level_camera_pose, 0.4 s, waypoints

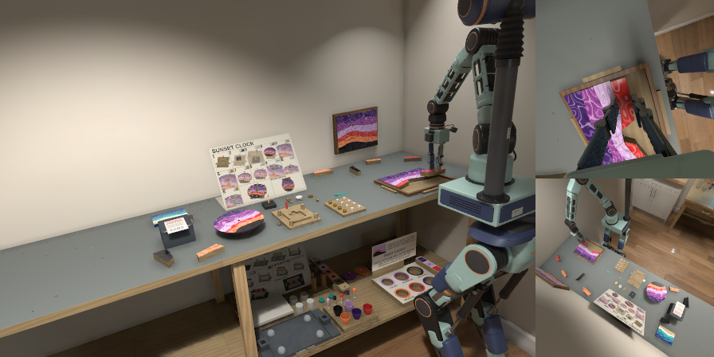R 729 575 1592, 0 100 -1, 34 -1 -94, 29. Base. Camera 648, -3 33 94, 99 11 0
R682644648500600499534499406029 B500500500

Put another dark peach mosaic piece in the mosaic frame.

R682644648500600499534499406000
